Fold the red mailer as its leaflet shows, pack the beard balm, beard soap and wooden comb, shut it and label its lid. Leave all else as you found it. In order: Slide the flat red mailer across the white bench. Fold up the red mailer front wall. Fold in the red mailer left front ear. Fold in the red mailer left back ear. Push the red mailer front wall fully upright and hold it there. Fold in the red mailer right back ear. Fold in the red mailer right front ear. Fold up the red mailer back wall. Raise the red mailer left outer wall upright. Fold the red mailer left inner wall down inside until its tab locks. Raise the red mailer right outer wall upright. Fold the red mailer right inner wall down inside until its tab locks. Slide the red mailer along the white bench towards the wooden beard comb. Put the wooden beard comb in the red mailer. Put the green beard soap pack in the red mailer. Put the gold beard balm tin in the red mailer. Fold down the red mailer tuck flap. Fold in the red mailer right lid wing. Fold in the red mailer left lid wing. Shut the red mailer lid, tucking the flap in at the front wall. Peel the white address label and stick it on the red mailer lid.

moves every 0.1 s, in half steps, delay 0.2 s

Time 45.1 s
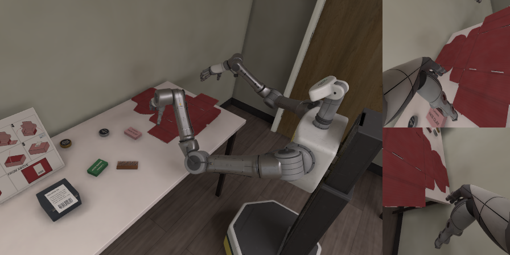C539 R552716655477587543404489473104t509490633i525612635m506613635r489613631e654717607 L474716539490599504529507405104t509510633i525388635m506387635r489387631e530715455

R463496447468514491500
R473494456476510492500
R480496465483508493500
R488496476489506496500
R494496487
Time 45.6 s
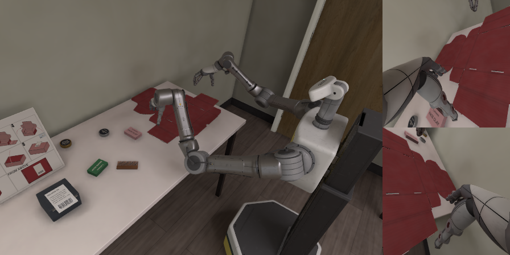C539 R541717637491599512401492491104t509490633i525612635m506613635r489613631e638713602 L474716539490599504529507405104t509510633i525388635m506387635r489387631e530715455

R499498494498500500500
hold
R502498500500500500500
hold
R502500500t500502501i500498501m500498500r500498500 L502500498498500500500t500498501i500502501m500502500r500502500
R502508502501500496500t501506501i500494501m500494500r500494500 L498508498496500499500t501494501i500506501m500506500r500506500
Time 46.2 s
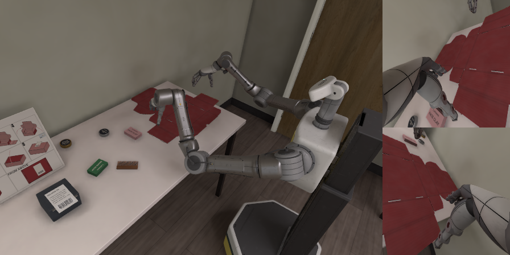C539 R539717635493599508400493494104t509490633i525612635m506613635r489613631e635712601 L474716539490599504529507405104t509510633i525388635m506387635r489387631e530715455

R501518504501500492500i500491500m500491500r500491500 L496518499493500497500i500509500m500509500r500509500
R497526507500500488500t501505500i500492499m500495500r500495500 L494528499489498498500t501495500i500508499m500505500r500505500
R495532509502502486500t501503500m500495500r500495500 L492532499485498496500t501497500m500505500r500505500
R497534509502502486500t501503500i500501499m500496500r500496500 L490534500485498496500t501497500i500499499m500504500r500504500
R497536509502500486500t500501500i500499500m500499500 L489536498485498496500t500499500i500501500m500501500
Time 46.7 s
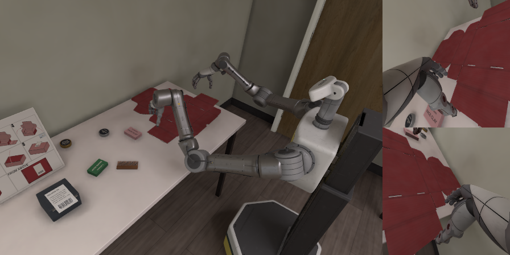C539 R539722636500600508400500494089t510497634i525601636m506605635r489605631e633711601 L473722539492600497530500405089t510503634i525399636m506395635r489395631e530714457

R497534507502500486500t500509501i500495501m500498500 L489534498485498496500t500491501i500505501m500502500
R497532507502500486500t500501500i500499500 L492534499487498496500t500499500i500501500
R500530502t500501500i500499500m500499500 L500530500t500499500i500501500m500501500
R501524494t500508500i500496500m500497500 L506524499t500492500i500504500m500503500
R503522491t500499499i500502500m500499500 L508524499t500501499i500498500m500501500
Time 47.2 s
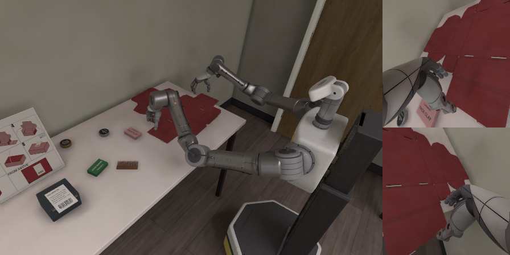C539 R538732639513599509401514494081t511502634i525598636m506601635r489601631e628707599 L470732539497599484531486406081t511498634i525401636m506399635r489399631e531710461

R503520493t500498499m500501500 L506522499t500502499m500499500
Rm500501500 Lm500499500
R503502493 L503500495m500499500
R508500485 L510498484
R516500471 L516498473
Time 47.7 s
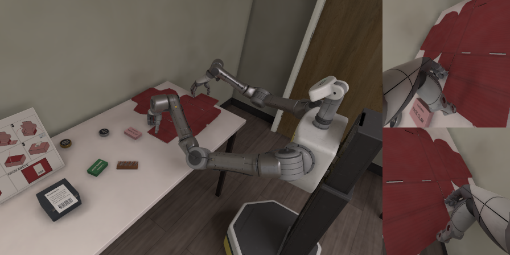C539 R539737638513599509401514495082t511502634i524600636m506601635r489601631e629711598 L471737539496599484531486406083t511498634i525399636m506399635r489399631e532714461

R524500460i501501500 L522498462
R527500453 L527498455
R528498451 L526498451
R528498451i501500500 L526500451
R528500451i501499500 L527500453
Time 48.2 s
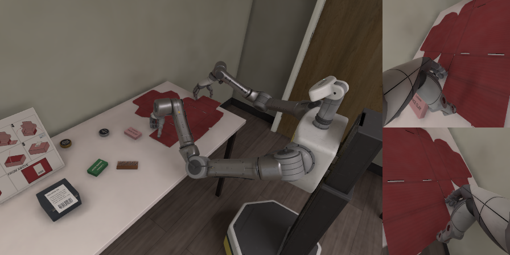C539 R543737629513599510401513495083t511501633i524601635m506601635r489601631e635718598 L476737530495599485531487406083t511499633i524399635m506399635r489399631e532721453

R526500451 L527498453
R526500451 L526500451i501501500
R527500453 L525500453
R522498462 L520498462
R516498473 L516498475i500501500
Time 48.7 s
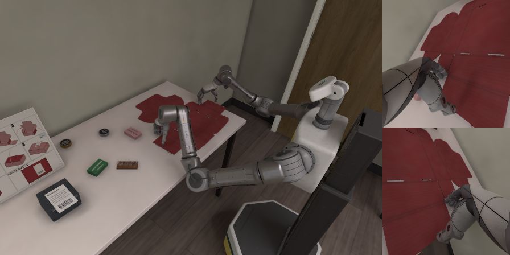C539 R551737616513599510401513495083t511501633i525601635m506601635r489601631e641727597 L483737517495599485531487406083t511499633i525398635m506399635r489399631e533729442

R508500487 L508500489
hold
hold
hold
L502498498
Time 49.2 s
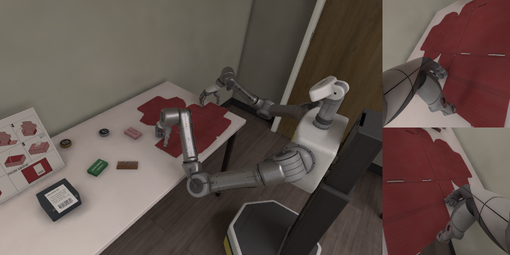C539 R553737612513599509401513495083t511501633i525601635m506601635r489601631e643730596 L486737513496599484531486406083t511499633i525399635m506399635r489399631e534732437

B498501500
B490504499
B477510498
Li500503501 B463516498
R505498491502500498500 Li501503501 B453520497
Ri501498500 B449522496
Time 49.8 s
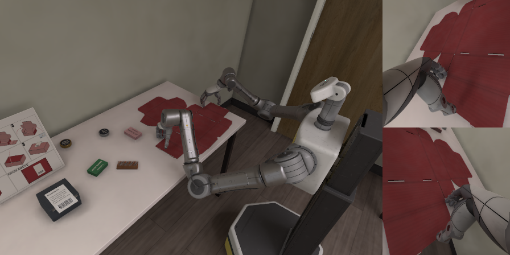C539 R556737609513599509401513495083t511501633i524602635m506601635r489601631e646730592 L488737510496599484531486406084t511499633i524398635m506399635r489399631e537731433

B450522496
Li500499500 B455519497
Ri500501500 B464515497
B477510498
B491504499
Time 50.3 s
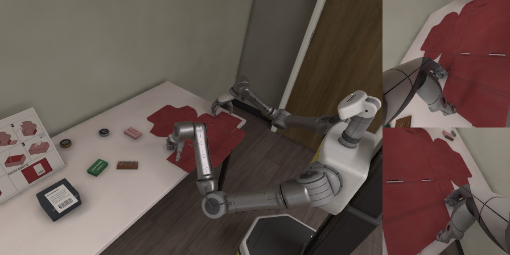C539 R573737585514599509401514496082t511501633i525600635m506601635r489601631e663730568 L504737487496599484530486405082t511499633i525400636m506399635r489399631e552732411

hold
hold
hold
Ri499501500 Li500499499
hold
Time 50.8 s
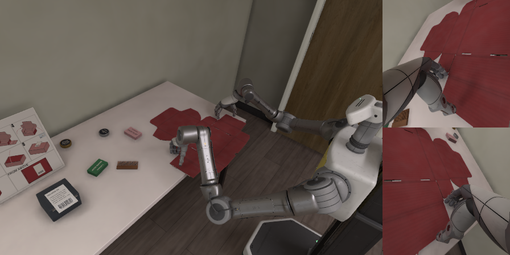C539 R577737581513599509401514497083t511501633i526600635m506601635r489601631e667729563 L507737483496599484529486405083t511499633i525400636m506399635r489399631e555731406

hold
hold
R498496502i500499500 L492496491
R495492505 L484492486
R495472505 L484472488
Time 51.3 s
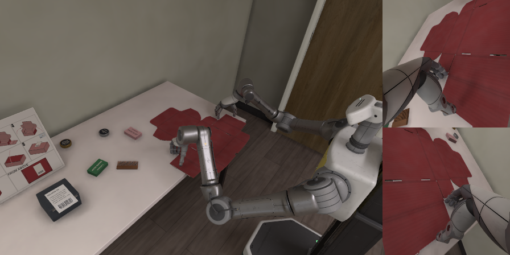C539 R577737580513599509401514497083t511501633i525601635m506601635r489601631e667730563 L508737482496599484529486405083t511499633i525399635m506399635r489399631e555732406

R496454503500498500500 L497454496
R480462491496486503500 L539462506506498499500e495494495
R462484480493472505500 L581480513512496498500e504514477
R453494475491466506500 L598492516514494498500e507518466
R455494475491468506500 L603492520514494498500e513524480
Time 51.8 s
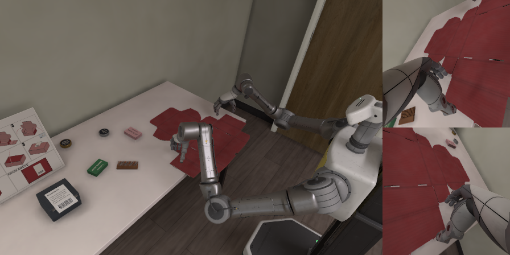C539 R573730580512599508401513489083t511501633i525601635m506601635r489601631e663724564 L511730482496599487530489405083t511499633i525399635m506399635r489399631e553728405

R458496477491468506500 L601492524514494498500e513522490
R460496478491466506500 L602494526514494498500e511518492
R464496479490466504500 L600494528514492500500
R467496481490466504500 L600494528514490500500
R469498483493466505500 L598492531514490500500
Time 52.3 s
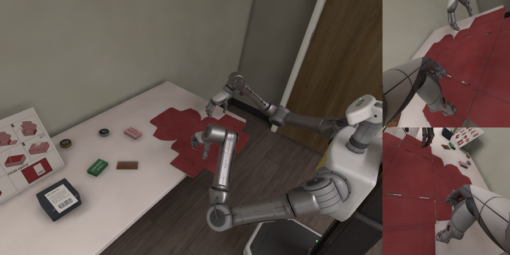C539 R562730574507600503408507460083t511501633i525601635m506601635r489601631e653718562 L535728488497600499535500406083t511499633i525399635m506399635r489399631e555734399

R469498483493468505500 L597492533514490502500
R471502482492468503500 L595496535513490504500
R473508484492466503500 L593498536513490504500
R477520485492466503500 L593504536511488504500
R482530487493470505500 L591514538511488506500
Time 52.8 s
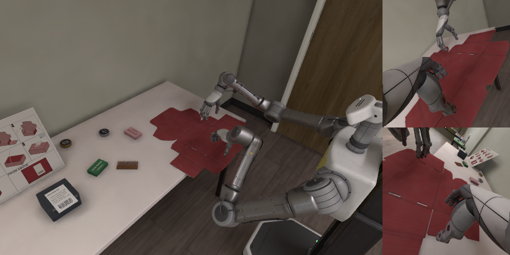C539 R551730569504600496428500431083t511501633i525601635m506601635r489601631e642707558 L563726498493599513545514412083t511499633i525399635m506399635r489399631e563742409

R490530491494482503500 L584524541511486508500
R499526496 L572536543514484510500
R504524497 L551554538518486513500
R504524497502500502500 L529566530523490515500
R504522497 L498550527520492513500
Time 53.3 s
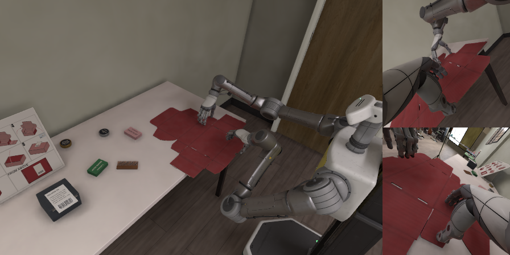C539 R548738567503600491442495419083t511501633i525601635m506601635r489601631e633699552 L585733510483596523555529422083t511499633i525399635m506399635r489399631e575750421

L474522529514494510500
Rt500501501 L475486522e487488504
L488454512e478474526
R504520501 L491426510500506498500e472462541
L486408512498508498500e466452554
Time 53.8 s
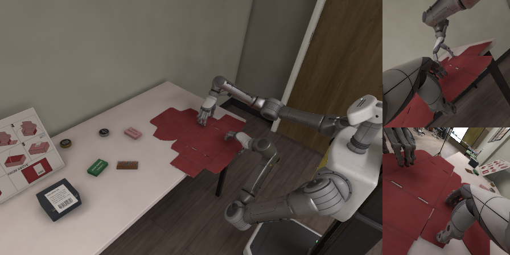C539 R547738567503600494442497419084t510500633i525601635m506600635r489601631e633699552 L583738517473590534556543429084t510499633i525399635m506399635r489399631e579755417

Rt500502500m500501500 L479402520495510497500t500498501e465440558
L474404525495512497500e464434554
L466408530495512497500t501496501
Rt500503501 L459412533496510499500t501494501
Rm501501501 L452418538496510499500t501493501
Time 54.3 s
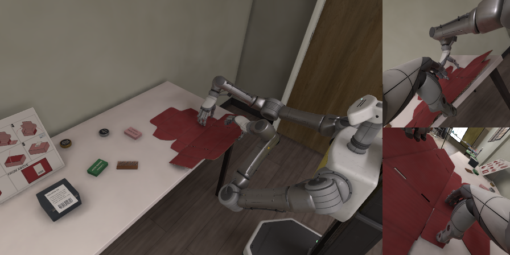C539 R547738567503600495442498419084t510500634i525601635m506601635r489601631e633699552 L579717520478592533551540424087t510503633i525399635m506399635r489399631e571741430

L448424543495510497500t501493501
L443432546495510497500t501493501
L437438549498512498500
L433446551498512498500
L432454554498510498500
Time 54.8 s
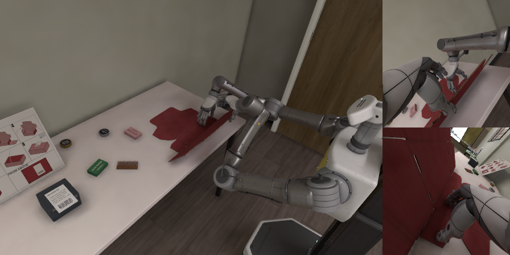C539 R547738567503600495441497419083t510501634i525601635m506601635r489601631e633700552 L564694532484594530544534417083t511498634i525399635m506399635r489399631e563722441

L441468546498508500500
L455478534500506500500t500498500
L477490518
Lt500498500
L498500502t500498500
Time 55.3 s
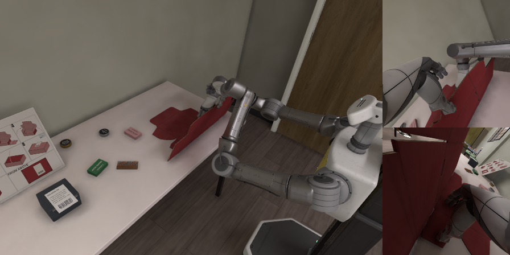C539 R547738567503600495441497419083t511501634i525601635m507601636r489601631e633700552 L550684543488595528537530412082t511497634i525399635m506399635r489399631e559707446

Rm500499500
L502502500t500498500
Rt500503500 L516508487500498502500
L534514474502496502500t500499500
L550528461502492502500
L561538454502490502500
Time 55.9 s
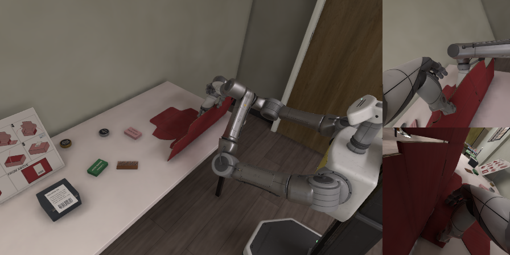C539 R547738567503600495441497419083t511501634i525601635m507601635r489601631e633700552 L550684543488595529537531413082t511497634i525399635m506399635r489399631e559708445

L565548451504490501500
L565556453504490501500t500500499e518562475
L560564456502490502500
R504518497 L554570459502490502500
R500502490 L548574462502490500500t500501500
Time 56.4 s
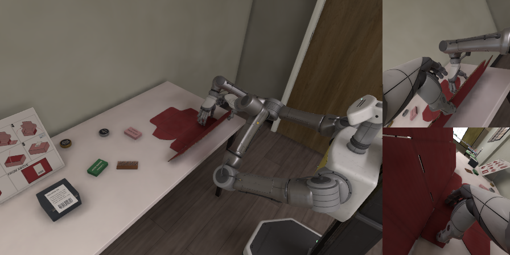C539 R547738567503600494442497419083t510501634i525601635m507601635r489601631e633700552 L566695531482593533544537418082t511498634i525399635m506399635r489399631e563723440

R496480478498500502500 L543576465500492500500t500501501
R499454458501502504500 L538578470500492502500
R511436442505504503500t500501500 L534578470503490504500
R531454432507504503500t500498500 L528582473503488504500e528554451
R545486430507502503500 L518586477502488502500e528552447
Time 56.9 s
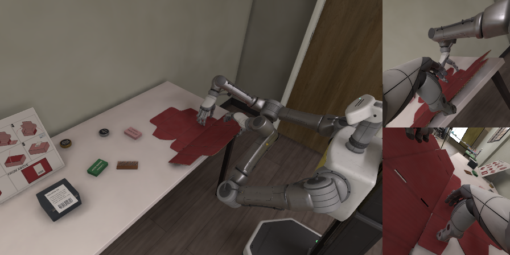C539 R546734563502600495441497419081t511503634i525601635m507600636r489601631e634703552 L578715521478592533551540424084t510499634i525399635m506399635r489399631e571740431

R547528440 L511588480502488502500e529550445
R541556455502502500500 L503584479502488502500e527544441
R526552473 L483558458e508530428
R510534488 L465530435e490516414
R503524493 L463510435e484504424
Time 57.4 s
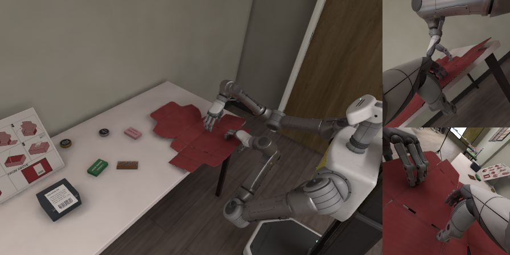C539 R556734547500600501439500421082t511502634i525601635m507600636r489601631e645721554 L582738515472590533558544431083t511499634i525399635m506399635r489399631e579754417

R503524495m500501500 L472498450e485496444
R506524499 L484496474
hold
Rm501503502
Rm501504502
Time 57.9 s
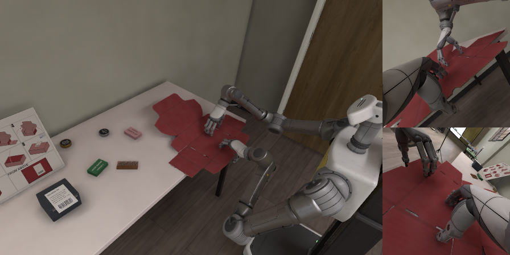C539 R557738545499600500439499421082t511501634i524601635m506599634r489601631e647725553 L574741502471590534558544432083t511499634i525399635m506399635r489399631e576756400

hold
Ri501500501
Rm502505502 L500502502
L501502504
Rm502505502
Rt500499500
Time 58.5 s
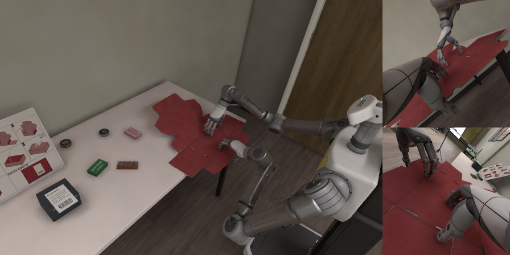C539 R557738545498600500439499421082t511502634i525601636m506599635r489601631e647725553 L574741502471590533558544432083t511499634i525399635m506399635r489399631e576756400

R504524497m502506502
hold
L494488503
Ri500499499m502507501 L483466509498500498500
L476450516495502497500
Ri500500499 L477444518495502497500
R504524499499498496500i500501500m502507502 L475444520498498498500e469462544
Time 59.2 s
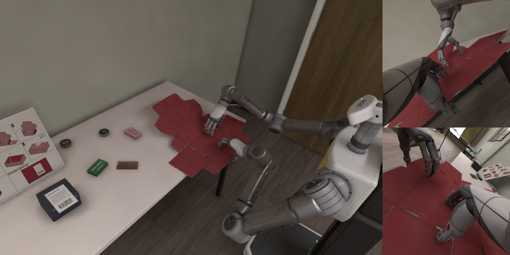C539 R557738545498600500439499421082t511502634i525601636m506599635r489601631e647725553 L573740503472590533558543431083t511499634i525399635m506399635r489399631e574754403

Rt500499499 L468448526500494500500t501492501
L458456529500492500500t502490501
L453466532500492500500t502489501
L449478535500492500500t502489501
Rt500498501 L447488535502490502500
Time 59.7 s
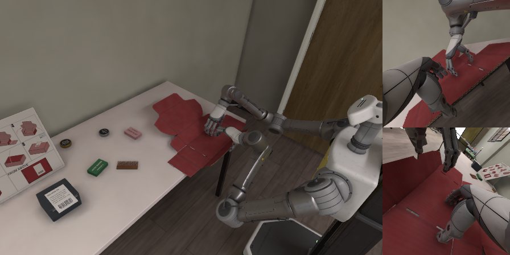C539 R557738545498600500439499421083t511502633i525601635m506601635r489601631e647725553 L566726508473591530561540431089t510505633i525399635m506399635r489399631e567745414

L445502535502492502500t501491501
L447516537t501491501e490490502
L462518526e493494497
L482510511t501491501e497498496
L495500495500502500500
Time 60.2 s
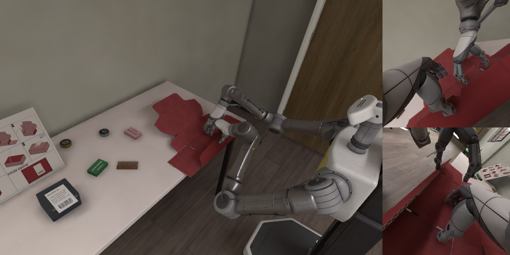C539 R557738545498600500439499421083t511502634i525601635m506601635r489601631e647725553 L551723518471592528565540436084t510500633i525399635m506399635r489399631e564740419

L503494481497510496500
Rm502505501 L508490464495520495500
L512490451493528495500
Rt500497499 L514494447495532497500t500499500
L514500449497534496500t500501500
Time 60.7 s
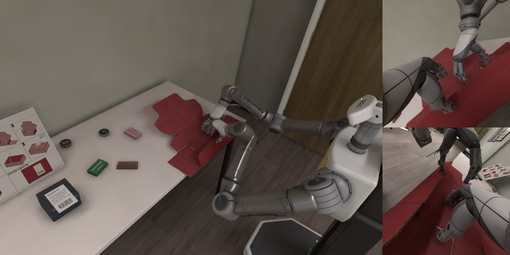C539 R557738545498600500439499421082t511502634i525601635m506601635r489601631e647725553 L551723515476593528562537430078t511493634i525399635m506399635r489399631e562739415

L514504451500536498500t500502500
Rt499497500 L515506455502536498500t500503500
L511508458501536496500t499503500
L506508461501536496500t499503500
L502506463501536496500t500503500
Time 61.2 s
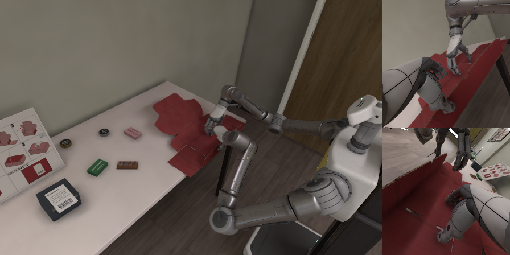C539 R557738545498600500439499421083t511501633i525601635m507601635r489601631e647725553 L554723503486594531540534415079t511494634i525399635m506399635r489399631e559739397

L498506464501536496500
L494506464503536495500
L492506463505536495500
L490504461508534497500
L487504460507534495500
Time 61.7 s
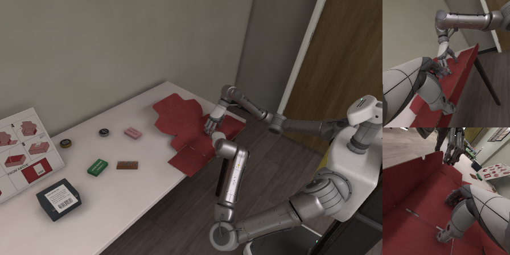C539 R557738545498600500439499421083t511501634i525601635m507601635r489601631e647725553 L555725493501594535509535407083t511498634i525399635m506399635r489399631e557735378

Rm502505502 L480498467507534495500
L473486482508534497500
L462480506508532497500
L456482531504528497500t500501499
L462486553500526500500
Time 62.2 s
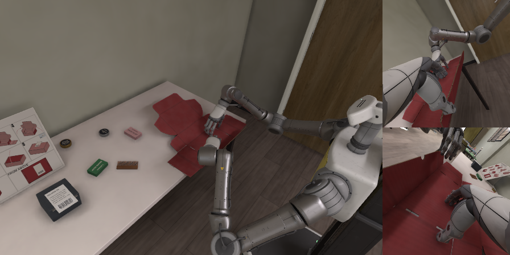C539 R557738545498600500439499421083t511501634i525601635m507600635r489601631e647725553 L552725484515591539483541410083t511498634i525399635m506399635r489399631e555727367

L480490566498526500500
Rt500498500 L503494570500522500500
L525500569500514502500
Rm501506501 L543510562t500498500
L552520556
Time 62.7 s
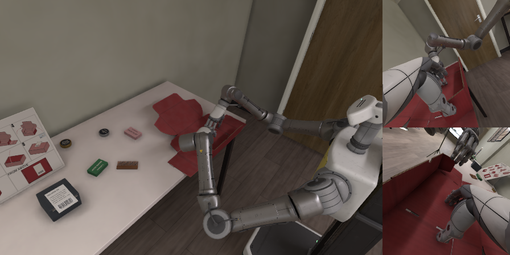C539 R557738545498600500438498421083t510501634i525601635m507600635r489601631e648726553 L545721497527589536460544420085t510500633i525399635m506399635r489399631e548722387

L559526541500496500500t500498501
Rm502506502 L566528520500488500500
L554522505502486500500
L526510500
R504524499
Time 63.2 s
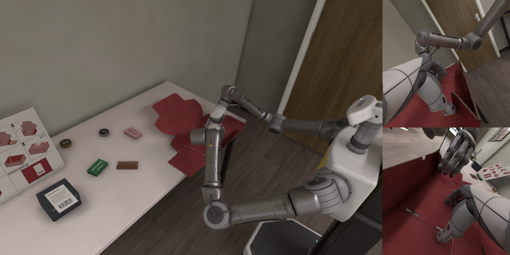C539 R557738545498600500439499421083t511501634i525601635m506601635r489601631e647725553 L559726510526590535461543419084t510499634i525399635m506399635r489399631e551726395

hold
hold
L480484501500498500500
L459466499502496500500
Rm502506501 L443444487504494501500
